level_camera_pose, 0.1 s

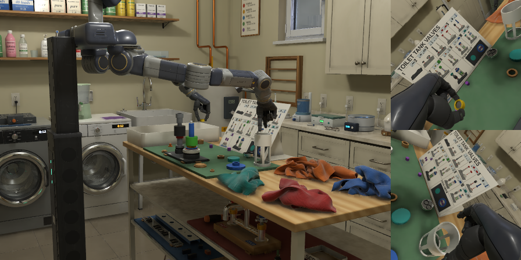R 294 268 1879, 0 100 0, 38 0 92, 64, tips 15 -7 124, 15 100 125, 6 43 74, -10 40 66, -21 39 60. L 36 268 2187, 1 100 1, -99 1 -13, 10, tips 15 -28 124, 15 -62 126, 7 -45 63, -10 -43 56, -22 -41 51. Base. Camera 451, 0 15 99, 100 0 0
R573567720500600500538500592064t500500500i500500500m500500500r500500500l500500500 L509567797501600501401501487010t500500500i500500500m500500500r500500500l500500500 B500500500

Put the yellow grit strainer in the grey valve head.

R574567720500600500538500592064l499500499 L501560790500600500401500488000t501490498i502509498l501500501
